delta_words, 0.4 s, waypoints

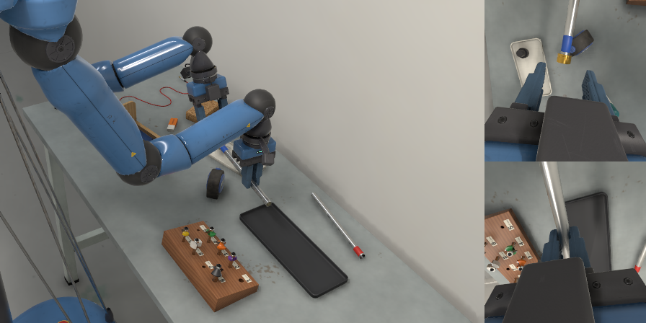R 85 1013 1226, -2 100 -1, 87 2 48, 15. L -12 957 1386, 24 94 -24, -87 10 -48, 54. Base. Camera 1945, 4 61 79, 100 -6 0

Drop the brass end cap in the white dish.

R right 0 tipaway 0 close 15 L right 16 down 57 near 14 tipaway 0 B500500500
